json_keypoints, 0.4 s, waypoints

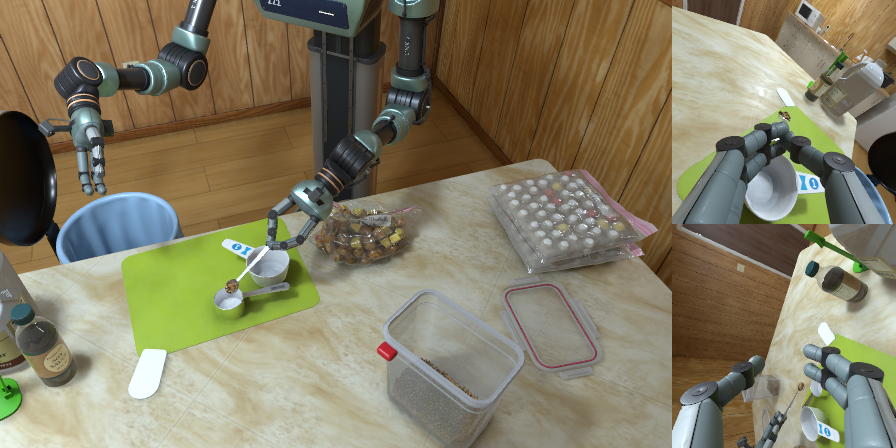R 698 -122 287, 65 67 -36, 2 -49 -87, 42, tips 0 -30 145, 12 29 147, -12 29 146. L 582 175 150, 85 -33 -42, -11 -88 46, 0, tips 0 4 145, 12 -3 145, -12 -4 146. Camera 1221 633 974, -63 -32 -71, -45 89 0
{"right": {"points": [619.9, -203.2, 330.4, 696.8, -107.5, 314.3, 698.2, -137.4, 260.5], "thumb": [0.0, -29.6, 145.2], "index": [11.5, 28.8, 146.5], "middle": [-11.5, 29.2, 146.2]}, "left": {"points": [480.6, 214.0, 200.8, 581.0, 166.0, 154.7, 583.2, 183.7, 145.5], "thumb": [0.0, 3.7, 144.8], "index": [11.5, -2.8, 145.2], "middle": [-11.5, -3.7, 146.3]}}

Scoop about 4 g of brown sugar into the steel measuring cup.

{"right": {"points": [620.1, -203.2, 330.4, 696.9, -107.4, 314.2, 698.4, -137.4, 260.4], "thumb": [0.0, -29.7, 145.2], "index": [11.5, 28.9, 146.5], "middle": [-11.5, 28.9, 146.1]}, "left": {"points": [491.7, 199.6, 193.5, 583.7, 150.0, 133.9, 585.6, 168.0, 125.2], "thumb": [0.0, -4.0, 141.2], "index": [11.5, 1.7, 143.1], "middle": [-11.5, 4.8, 142.3]}}
